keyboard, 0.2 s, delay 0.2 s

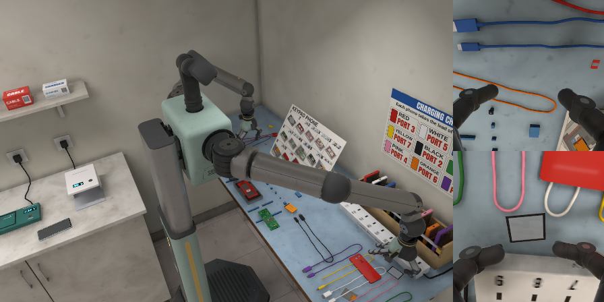R 511 1187 820, -2 100 3, -60 -4 80, 47, tips 0 -33 129, 23 100 132, 0 31 130, -23 100 132. L 14 1142 1645, 0 100 1, 90 0 43, 64, tips 0 41 140, 23 -101 130, 0 -40 141, -23 -103 129. Base. Camera 2066, -6 59 81, 99 10 0

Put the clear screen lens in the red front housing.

R> a1 f11 s1 L> x1
